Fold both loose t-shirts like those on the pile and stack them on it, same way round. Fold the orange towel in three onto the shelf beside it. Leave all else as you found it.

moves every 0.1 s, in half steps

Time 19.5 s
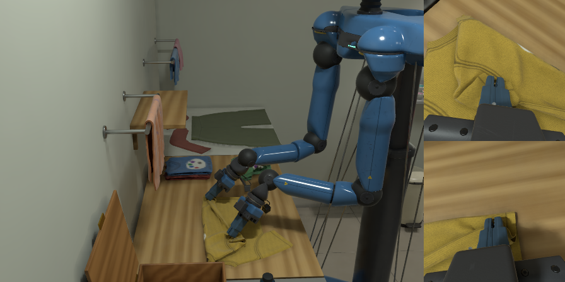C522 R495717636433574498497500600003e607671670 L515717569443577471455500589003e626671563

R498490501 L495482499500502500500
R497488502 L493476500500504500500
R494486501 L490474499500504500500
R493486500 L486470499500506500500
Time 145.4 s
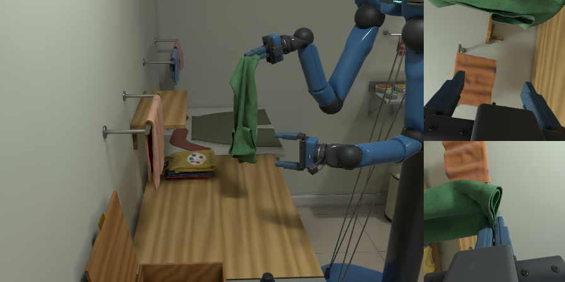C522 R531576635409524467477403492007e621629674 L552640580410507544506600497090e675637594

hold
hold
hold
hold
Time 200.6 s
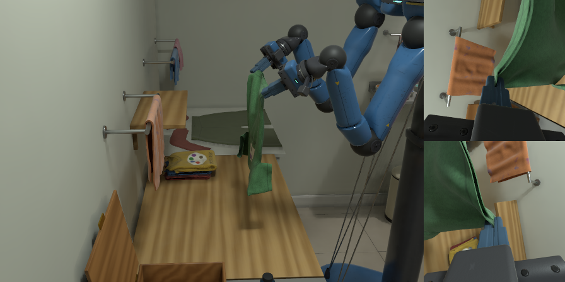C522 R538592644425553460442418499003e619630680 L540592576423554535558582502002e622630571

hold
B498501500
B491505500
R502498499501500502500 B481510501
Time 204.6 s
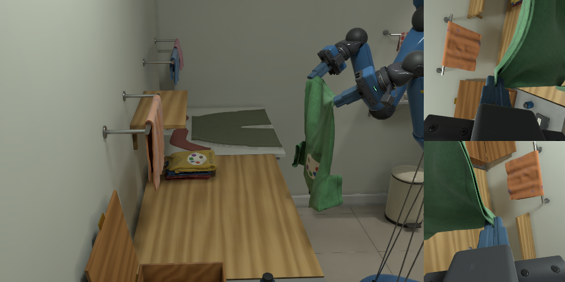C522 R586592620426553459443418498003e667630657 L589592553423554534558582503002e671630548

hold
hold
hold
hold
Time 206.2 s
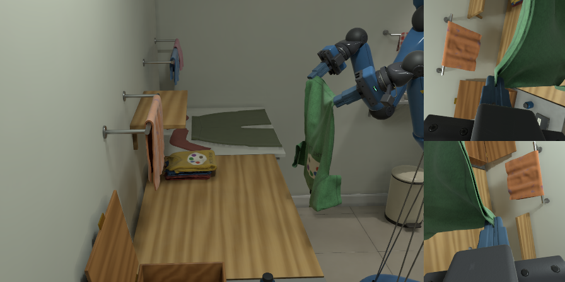C522 R586592620426553459443418498003e667630657 L589592553423554534558582503002e671630548

hold
hold
hold
hold
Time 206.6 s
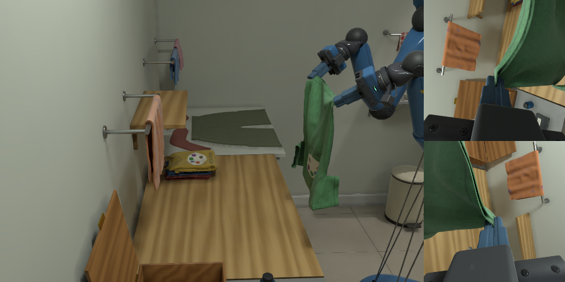C522 R586592620426553459443418498003e667630657 L589592553423554534558582503002e671630548

hold
hold
hold
hold
hold
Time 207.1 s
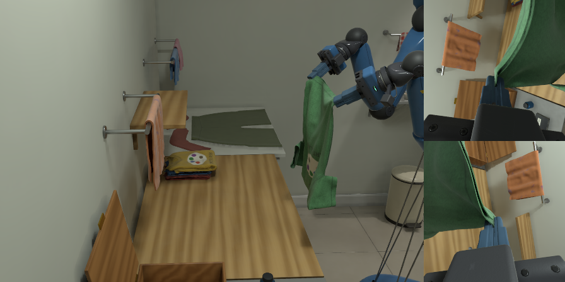C522 R586592620426553459443418498003e667630657 L589592553423554534558582503002e671630548

hold
hold
hold
hold
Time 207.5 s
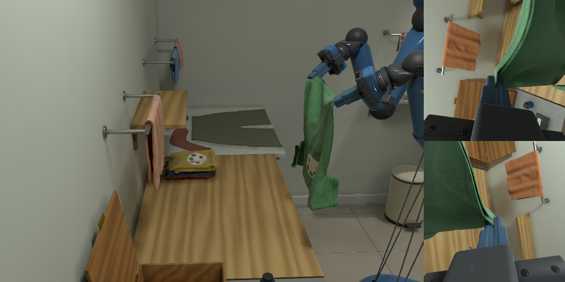C522 R586592620426553459443418498003e667630657 L589592553423554534558582503002e671630548

hold
hold
hold
hold
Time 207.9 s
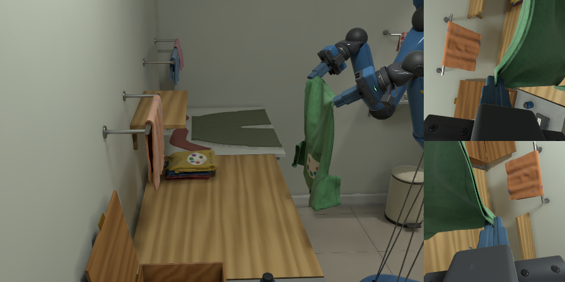C522 R586592620426553459443418498003e667630657 L589592552423554534558582503002e671630548

hold
hold
R503500512502502499500 L502500511
R505502523 L505502520497498499500
R507504531502504499500 L507504526496496498500
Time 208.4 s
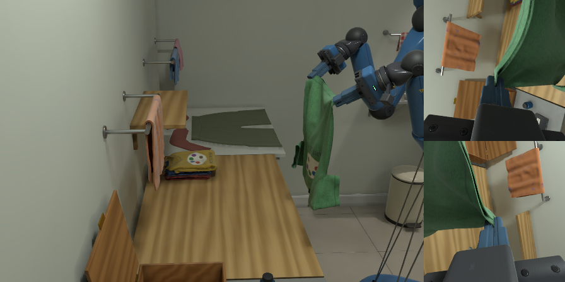C522 R586592623425554461442418498003e667630658 L590592555423554533558581502002e672630549

R507504535503504498500 L505506532496496498500
R508506537503506498500 L505510532496496498500
R507510538503506498500 L505512532496496498500
R507514538505506497500 L505514532496496498500
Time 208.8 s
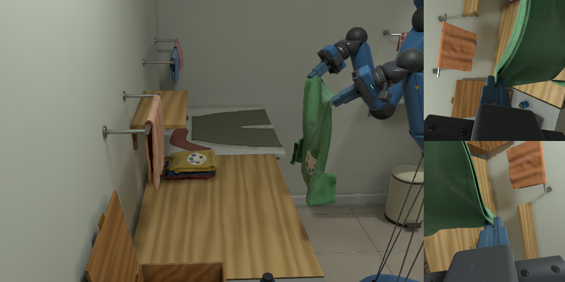C522 R588594631425556465441419498003e669631661 L590595562423557529560580502002e673631554

R507516538505506497500 L508518533496494498500
R508518540505508497500 L508520533495494496500
R507520543505508497500 L506524534494494494500
R507528543506506494500 L506532534495496491500
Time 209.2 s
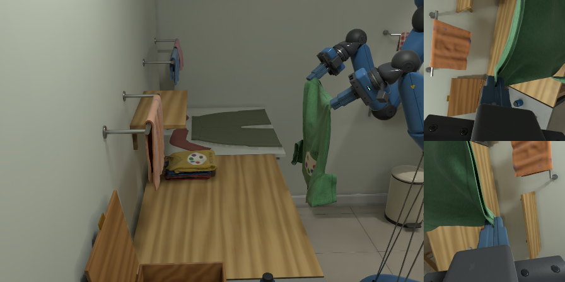C522 R589599640425559471439421498003e672633664 L592600570424561523563578502002e676633559

R507534543505506490500 L506542534497496490500
R505544539504506488500 L505548527496496489500
R503550533504504488500 L504552519494496487500
R501556521504504488500 L498556508497496488500
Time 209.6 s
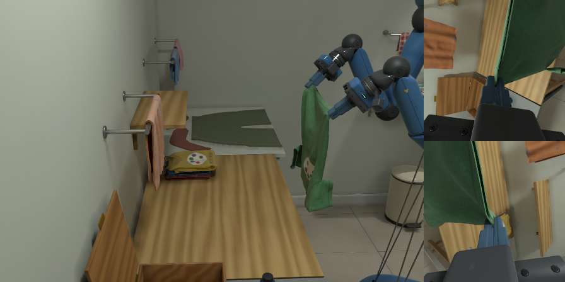C522 R590609648429567476432427498003e677635667 L593611575429568518569572502002e682635563

R496558509504504488500 L489560502497496488500
R487558501505504490500 L480556498497496490500
R477556500505504490500 L473548498498498492500
R464546498504502491500 L461538498498498492500
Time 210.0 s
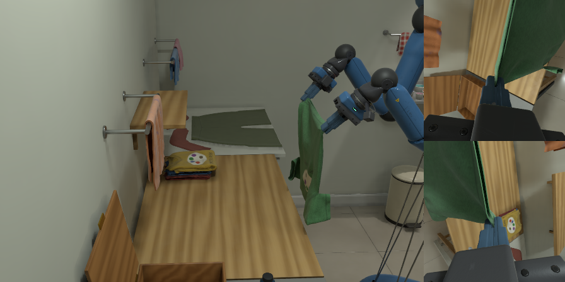C522 R586622649435573481426433497003e680636668 L588623575434573516575567502002e684636564

R453536500500500493500 L450530498499500494500
R443530499500500496500 L442526497501500495500
R439528499500502496500 L441526498501500495500
R443528499500502496500 L445528498
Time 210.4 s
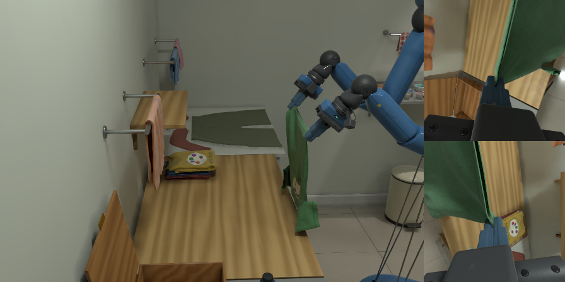C522 R574629648438576481423436498003e674634667 L575629575437576516577563502002e676633564

R448530499501500497500 L451532497499500498500
R452532498501500497500 L457532498
R455532499 L457532498499500498500
R456532501 L457532498501500497500
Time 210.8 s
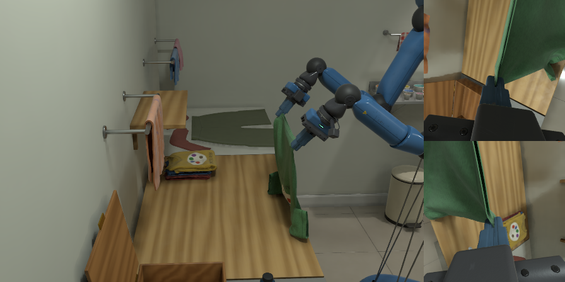C522 R563636648439577481422438497003e668631667 L564637574439577516579562502002e671631564

R456534501499500498500 L460534499
R458536500 L461536500
R462536499 L462536499499500498500
R467534499502500499500 L467532499
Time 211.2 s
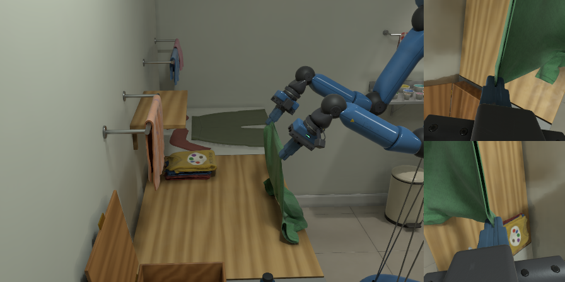C522 R554645648440578481421439498003e663629667 L555645574440578516579561502002e666628564

R467532499 L469532500
R471532499499500498500 L471532499
R474530499499500498500 L474530499501500497500
R474530499 L476528498
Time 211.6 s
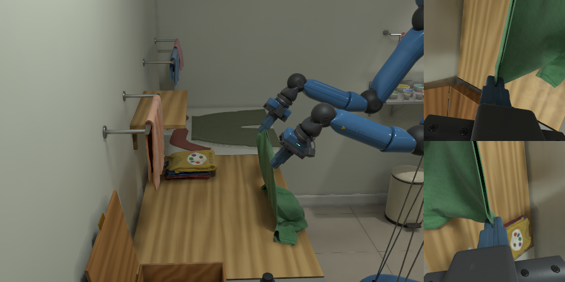C522 R547652648441579481420440497003e659627666 L549652574441579516580560502002e662626564

R477528500 L477526500
R479524501501500497500 L481526500
R481522500 L483522499
R486520499 L486518499499500498500
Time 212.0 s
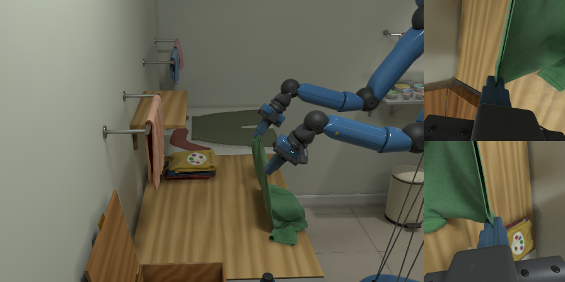C522 R542658647442580481419441497003e655624666 L544658574441579516580560502002e659624563

R490518499 L488516500
R494510501
R498502501 L500502500
hold
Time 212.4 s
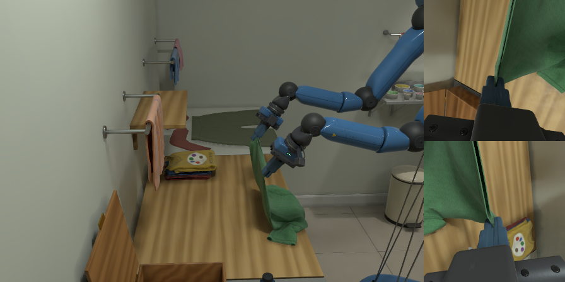C522 R541660648442579481419441497003e654623666 L543660574441579516581559502002e657623564

hold
hold
hold
L498500501
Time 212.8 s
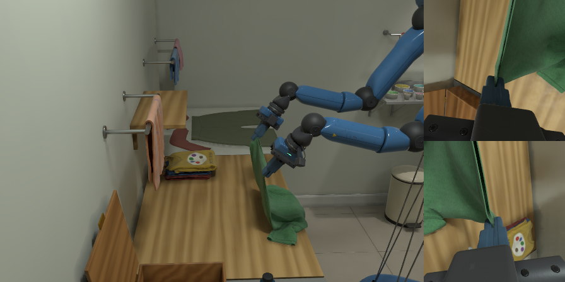C522 R541660648442579481419441497003e654624666 L543660574441579516581559502002e657623564

hold
hold
L500498500
hold
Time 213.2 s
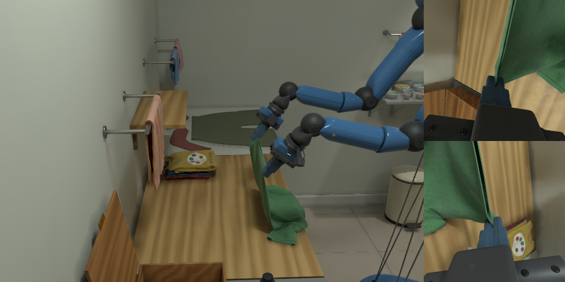C522 R541660648442579481419441497003e654624666 L543660574441579516581559502002e657623564

hold
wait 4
L503500501 B501500500
R504498500 L504500500 B502500500
R504500500 L504500500 B503500500
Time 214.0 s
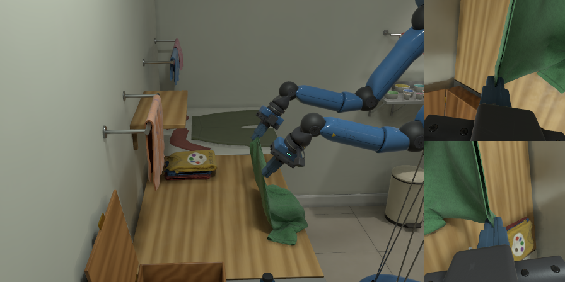C522 R541659648442579481420441497003e654624666 L543660574441579516581559502002e657623564

R504500500 L506500499 B503500500
R507500500 L507498500 B504500500
R510500501 L509498499 B504500500
R512500500 L512500500 B505500500
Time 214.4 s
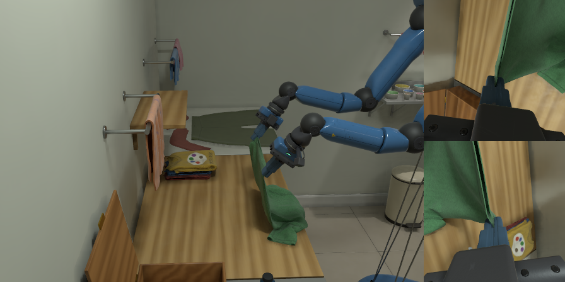C522 R540660647442579481419441497003e653625666 L543660574441579516581559502002e657624564

R513500499 L512500500 B506500500
R513498499 L513498502 B507500500
R513498502 L514500501 B507500500
R514502501 L516500500 B507500500
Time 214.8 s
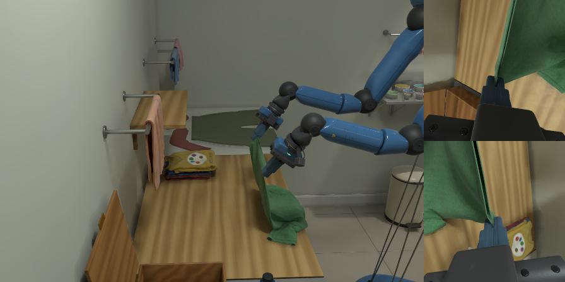C522 R541659647442579481419441497003e653626666 L543660574441579516581559502002e656626563

R517500501 L516500500 B508500500
R519498500 L519498500 B509500500
R521498499 L519500500502498499500 B510500500
R521502499 L522500501 B510500500
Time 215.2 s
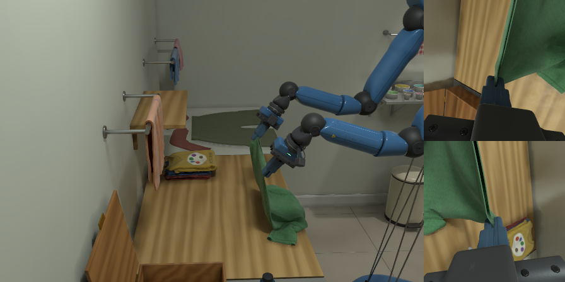C522 R541659647442579481420441497003e653628666 L543660573441579516581559503002e656628563

R519500500 L522500501500500500500 B511500499
R522500501 L522500501 B512500500
R523500500 L523500500 B512500500
R525500499 L525500499 B512500500
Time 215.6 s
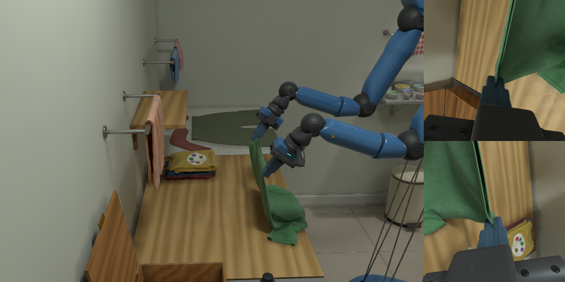C522 R540660647442580481419441497003e652630666 L543660574441579516581559503002e656630563

R526500501 L526500501 B513500500
R529498501 L528498500 B514500500
R528500500 L529500501 B514500500
R526500501 L528500500 B514500500
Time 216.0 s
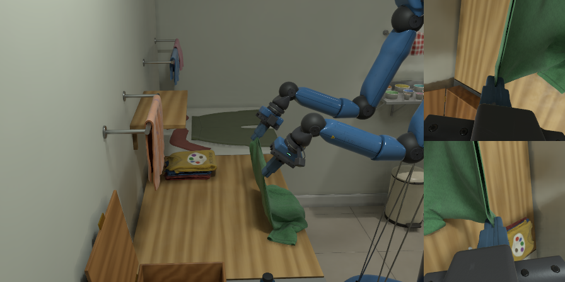C522 R541660647442579481419441497003e651633666 L543660573441579516581559503002e655633563

R529500501 L529500501 B515500500
R531500500 L531500500 B515500500
R531500500 L531500500 B515500500
R531500500 L531500500 B516500500
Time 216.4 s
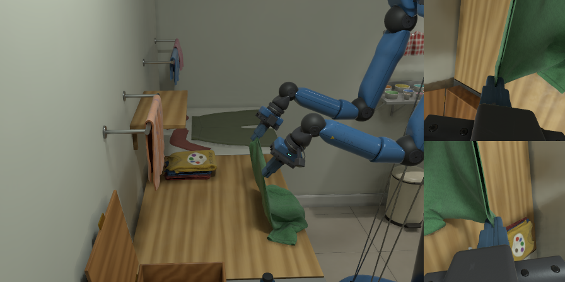C522 R540660647442579481419441497003e651635667 L543660573441579516581559503002e655635563

R531498500 L532500502 B516500499
R532500502499498498500 L533500501 B516500499
R533500501 L532500499 B517500500
R533500501500500500500 L533500501 B517500500
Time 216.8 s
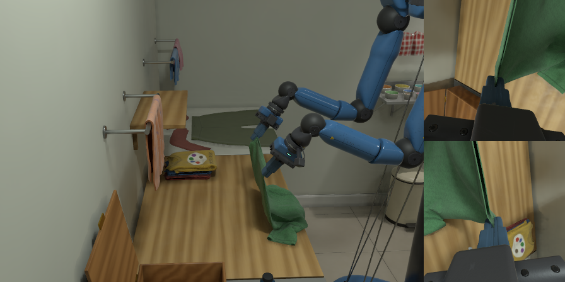C522 R540659647443580481419441497003e650637667 L543660573441579516581559503002e654636562

R532500499 L533500501 B517500500
R533500501 L533500501 B517500500
R535500500 L535500500 B517500500
R533500501 L534500498 B517500500
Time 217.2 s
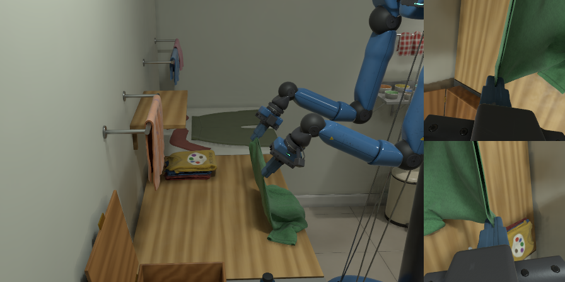C522 R540660647442579481419441497003e649638668 L543660573441579516581559503002e653638562

R533500501 L535500500 B517500500
R533500501 L533500501 B517500500
R535500500 L533498501 B517500500
R535500500 L533500501 B517501500
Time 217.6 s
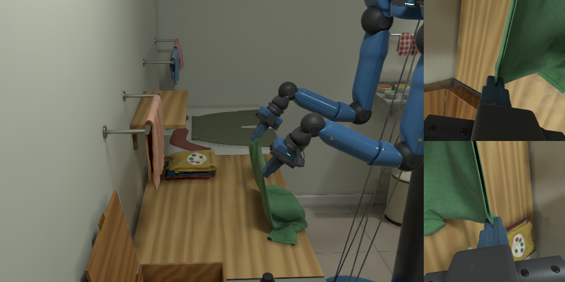C522 R540660647442579481419441497003e649639668 L542660573441579516581559503002e653639561

R533500501 L533500501 B517501500
R532500499 L534500498 B517500500
R532500499 L535500500 B517499500
R532500502 L532500502500498500500 B517500500
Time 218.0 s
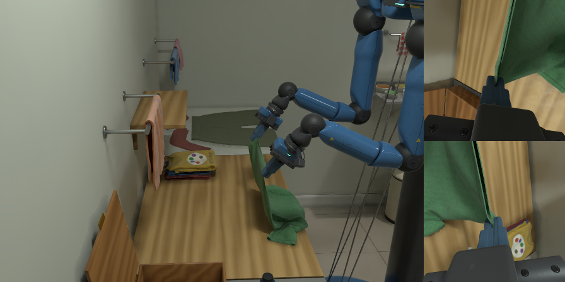C522 R540660646442579481419441497003e649639669 L542660573441579516580559503002e653639561

R533500504 L532498502 B517500500
R532500502 L532500502 B516500500
R531500500 L531500500 B515500500
R532498499500498500500 L531500500 B515500499
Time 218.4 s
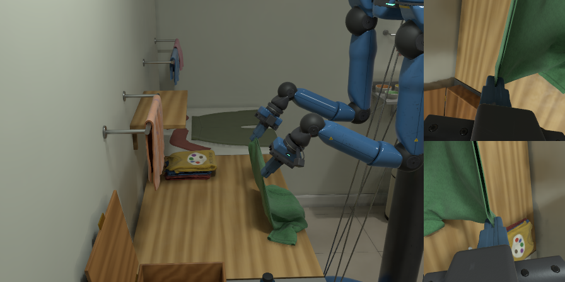C522 R540660647442579481419441497003e648639669 L542660573441579515580559503002e653639560

R531498498 L532500499 B515500499
R528500500 L531498500 B515500500
R527500502 L529500501 B515500500
R526500501 L526500501 B514500500
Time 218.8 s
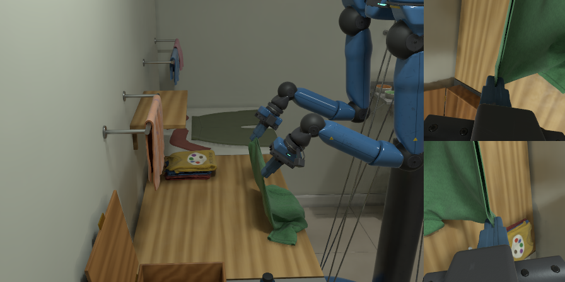C522 R539659647442579480420441497003e648638670 L542660573441579515580559503002e653638559

R526500501 L526500501 B513500500
R526500501 L526500501 B513500500
R526500501 L526498501 B513500500
R523498500 L525500499 B512500500
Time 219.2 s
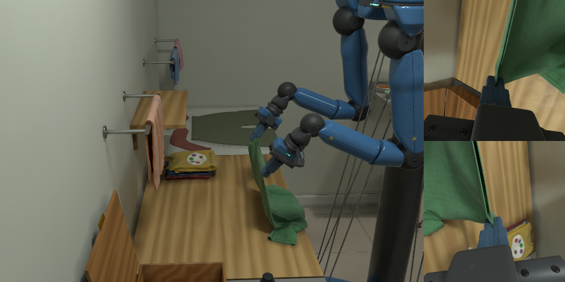C522 R539660647442579480420441497003e648637671 L542660573441579515580559503002e653636559

R523500500 L523500500 B511500500
R522500501 L522500501 B511500500
R522500501 L519500500 B511500500
R519500500 L519500500 B510500500
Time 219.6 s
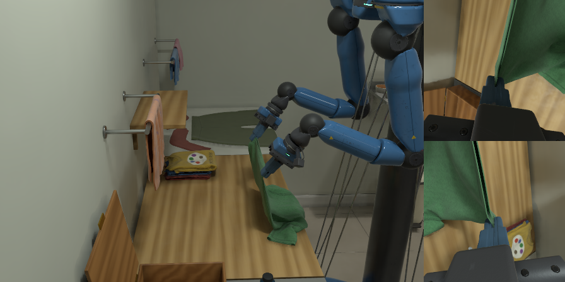C522 R539660647442579480419441497003e648635673 L542660573441579515580559503002e653635558

R516500500 L519498500 B509501500
R516498500 L519500500 B509501500
R519498500 L516500500 B508500500
R514500501 L514500501 B507499500
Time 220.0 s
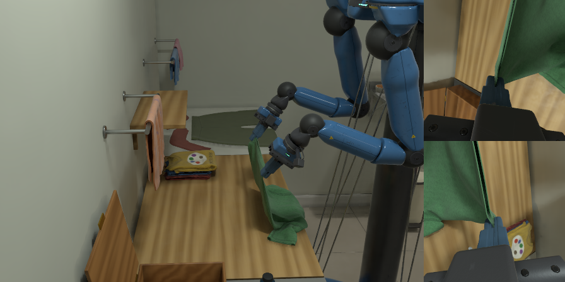C522 R539659646442579481419441496003e648634673 L542660572441579515580559503002e654634557

R513500502 L513500502 B506500500
R513500502 L513498502 B506500500
R510500501 L512498500 B505500500
R509500499 L509500499 B505500500
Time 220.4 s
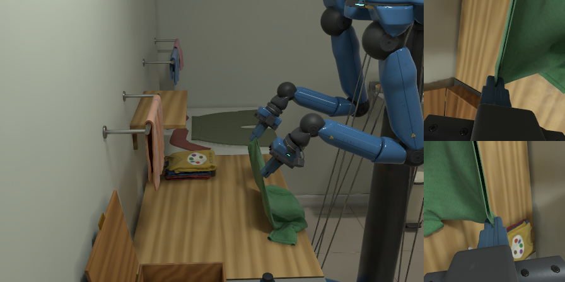C522 R539660646442579480420441497003e648633674 L542660573441579515580559503002e654633557

R509500499 L506500499 B504500500
L504500500 B503500500
R504500500 L504500500
B501500500
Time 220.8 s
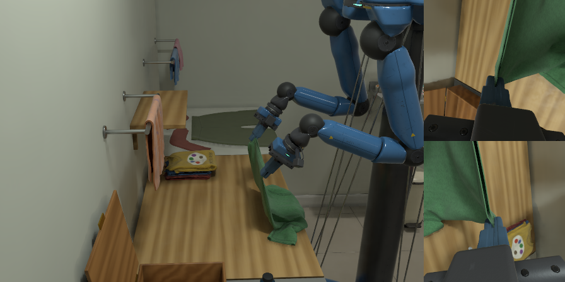C522 R539660646442579480419441497003e648632675 L542660572441579515580559503002e654632556

R503498501 L504498500
hold
hold
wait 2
R494508501 L493506500
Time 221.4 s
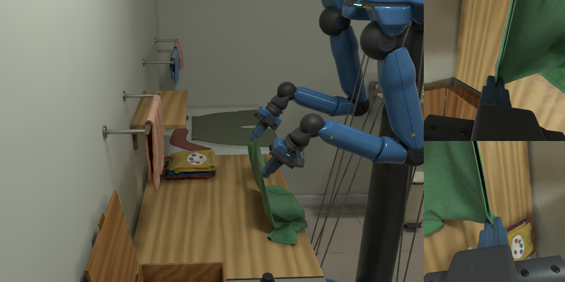C522 R539660646442579480419441497003e648632675 L542660572441579515580559503002e654632556

R487516501 L485514502
R479520501501500497500 L480522502499500498500
R476524503 L477524500501500497500
R474528504 L472526500501500497500
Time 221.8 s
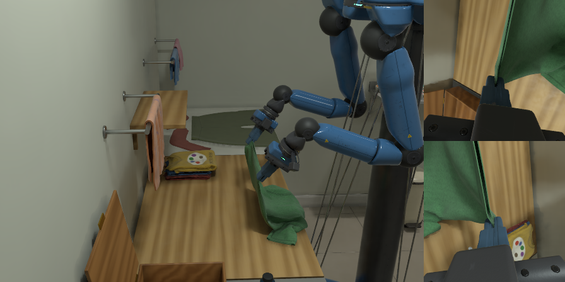C522 R536663646443580481419442496003e645634673 L539663573442580515581559503002e650633557

R473530502499500498500 L471528501
R471532501500502496500 L471532501499500498500
R469534502 L468534501500500496500
R464536503501500497500 L463538501
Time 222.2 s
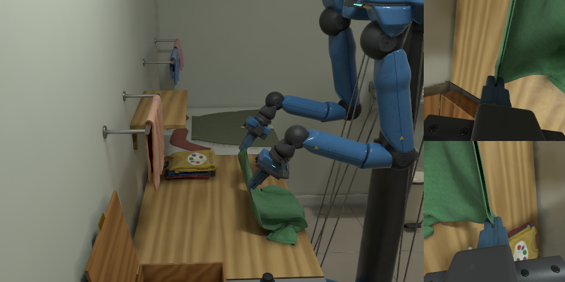C522 R528671647445581481418443497003e639636671 L531671573443581515582557503002e643636558

R462540502 L462540502501500497500
R459542501501500497500 L459540501501502497500
R459542501500502496500 L456540501500502496500
R456542501 L456542501
